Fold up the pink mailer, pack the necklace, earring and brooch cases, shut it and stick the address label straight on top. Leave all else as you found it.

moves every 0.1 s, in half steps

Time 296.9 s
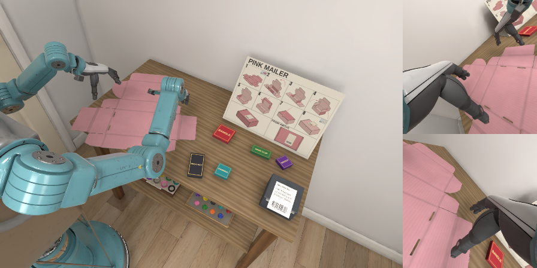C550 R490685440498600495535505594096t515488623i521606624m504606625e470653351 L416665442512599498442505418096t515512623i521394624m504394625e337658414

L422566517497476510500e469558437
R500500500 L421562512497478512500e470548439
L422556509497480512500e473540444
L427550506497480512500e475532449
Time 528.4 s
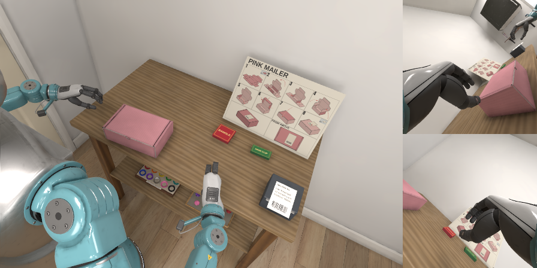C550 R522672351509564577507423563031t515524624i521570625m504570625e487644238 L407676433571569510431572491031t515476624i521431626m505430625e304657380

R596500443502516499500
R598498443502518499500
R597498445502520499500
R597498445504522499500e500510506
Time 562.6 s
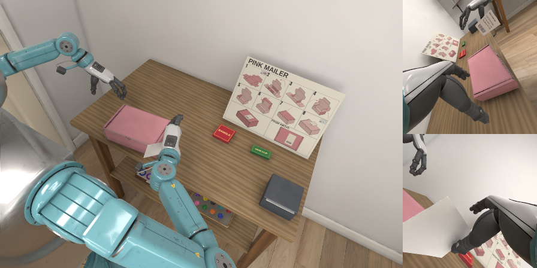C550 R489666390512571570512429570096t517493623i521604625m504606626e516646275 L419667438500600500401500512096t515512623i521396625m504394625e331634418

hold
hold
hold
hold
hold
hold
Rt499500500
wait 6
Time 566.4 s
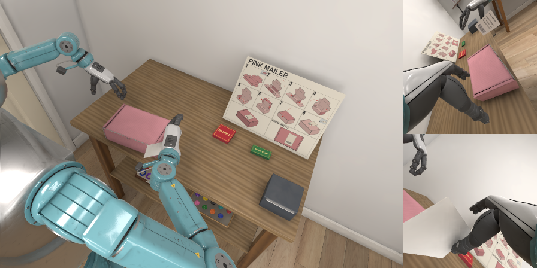C550 R489666390512571570512429570096t516493623i521604625m504606626e516646275 L419667438500600500401500512096t515512623i521396625m504394625e331634418

hold
hold
hold
hold
hold
Rt501500500
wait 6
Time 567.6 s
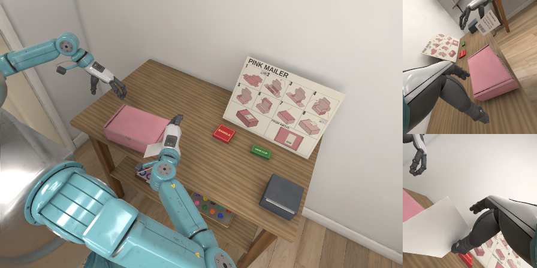C550 R489666390512571570512429570096t517493623i521604625m504606626e516646275 L419667438500600500401500512096t515512623i521396625m504394625e331634418

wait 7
Rt499500500
hold
hold
hold
hold
hold
hold
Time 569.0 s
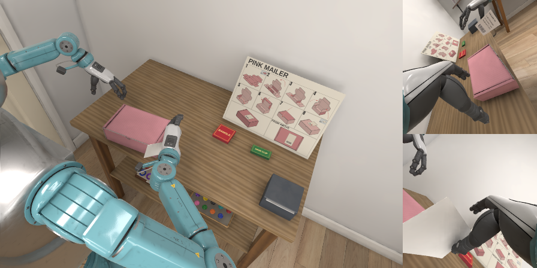C550 R489666390512571570512429570096t516493623i521604625m504606626e516646275 L419667438500600500401500512096t515512623i521396625m504394625e331634418

hold
hold
hold
hold
hold
Rt501500500
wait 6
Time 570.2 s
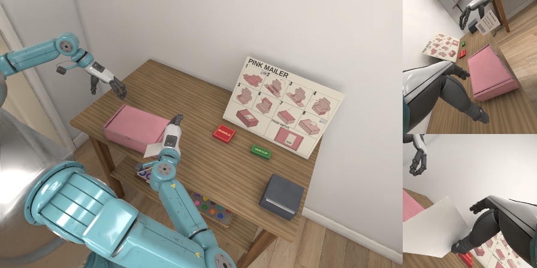C550 R489666390512571570512429570096t517493623i521604625m504606626e516646275 L419667438500600500401500512096t515512623i521396625m504394625e331634418

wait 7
Rt499500500
hold
hold
hold
hold
hold
hold
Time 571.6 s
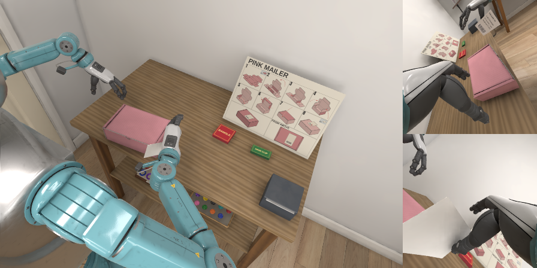C550 R489666390512571570512429570096t516493623i521604625m504606626e516646275 L419667438500600500401500512096t515512623i521396625m504394625e331634418

R494488515498508487500 L505468497502492501500t500491502i500504501m500504500
R486478527497516474500 L512436495504484501500t500485502i500510501m500510500
R482472532496518470500 L514420496506480502500t500483501i500511500m500512500
R482472532494518469500t501500500 L512420493505480504500t500488500m500512500e513460518
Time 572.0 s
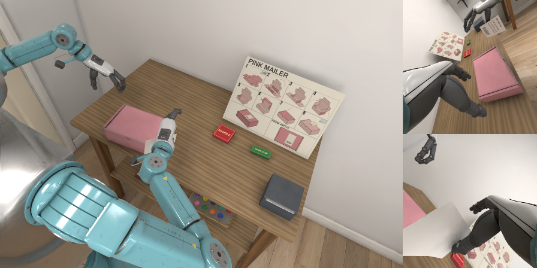C550 R488663395529569567508429570096t516493623i521604625m504606626e513653284 L421657438499600502400499503081t515500625i521406626m504402625e333630420

R482472532494518469500 L514420494505480504500t500490500i500507499m500512500
R482474532494518469500 L514422494505480504500t500488500i500511500m500512500
R482474532494518469500 L515424492506480502500t500486500i500512500m500512500
R482474532494518469500e463522577 L517426492506478502500t500488500i500512500m500512500
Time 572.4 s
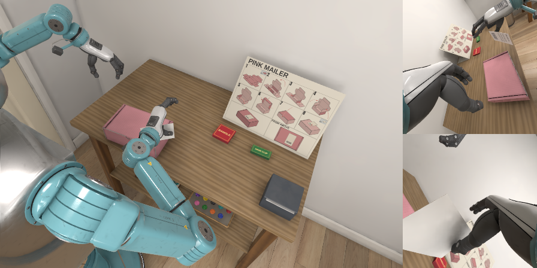C550 R485657401552562559502431572096t517493623i521604625m504606626e505661300 L424640436496600506401497488054t515486625i521417625m504416625e337621423

R482476532495518467500e463514575 L521432492503478503500t500490500i500512500m500512500
R484476533495518467500 L528438489503480503500t500501500i500501500m500501500
R484478533496518470500 L535448487506480502500t500495499i500505500m500502500
R485480531496518470500 L541454487506480502500t500498500i500504500m500504500
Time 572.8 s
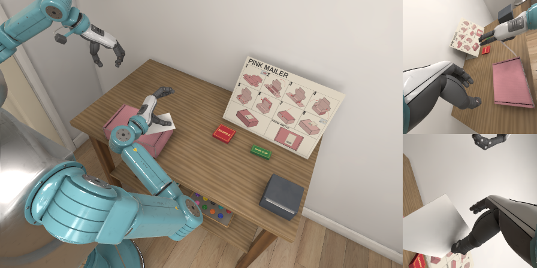C550 R482651408572550548496434575096t517493623i521604625m504606626e497664315 L429627434493599508404495472041t515480625i521424626m504424625e347613426

R485482531494518469500 L548464487505480504500t500495499i500505499m500503499
R485484531494518469500 L556472485505478504500t501490498i500508498m500505499
R487486530496518470500 L563480483506478502500t500501500i501500500m501500500
R487488530496518470500 L566484480506480502500t500496499i500503500m500502500
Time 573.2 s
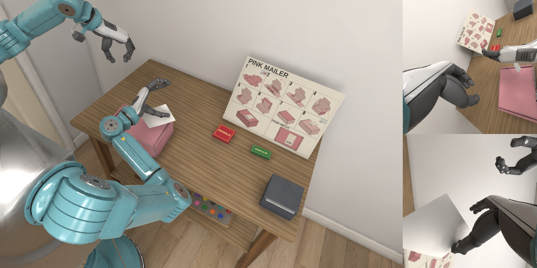C550 R480647414587533536491438578096t517493623i521604625m504606626e489663327 L441620431489599511410495457026t516472623i521432624m504429624e361606425

R487490530494518469500e474486547 L568488480506480502500t499505501i500498501m500501501
R487492530494518469500 L570490481506480502500t500498500i500501500m500501500
R488492528494518469500t499500500 L571492479505478504500t500504501i500498501e568454474
R488494528494516469500 L571492479507478504500e568448468
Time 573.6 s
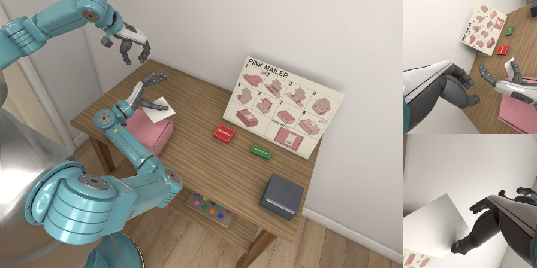C550 R477644419597512522489443582096t517493623i521604625m504606626e483661336 L455618427485598512418494444028t515473624i521431625m504430625e377599421

R488492528494516469500 L570490481508480502500i500499500e572458461
R490494528494518469500 L570492481506480502500
R492494529496518470500 L563496483506480502500e566472453
R490494528494518469500 L555502485506482502500e555470454
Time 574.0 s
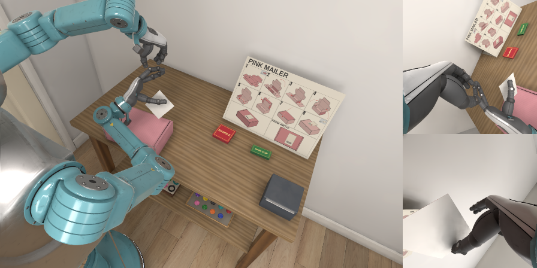C550 R475642425599490509487449585096t516493623i521604625m504606626e476657344 L470617423480597514427495431032t515476624i521430625m504430625e393591411

R490494528494516471500e475472536 L540510491504484501500e538474463
R490492528494516471500e476466539 L526520495504486499500e524482474
R492494527494518469500e468472537 L512532501504488499500e510492488
R493492525496518472500 L501540504502492501500e500500500
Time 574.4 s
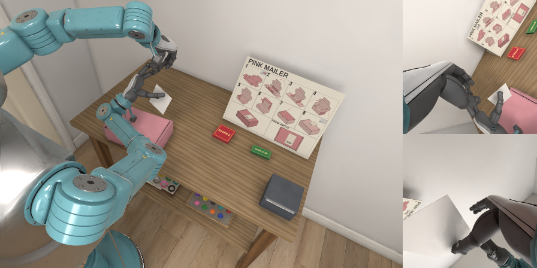C550 R473640430595468497488455589096t516493623i521604625m504606626e470651352 L476621422478596515435497424032t515476624i521430625m504430625e399587405

R495496515497510482500 L492544506502492501500e496508507
R498498506t501500500 L490542505502492501500
L493528502
hold
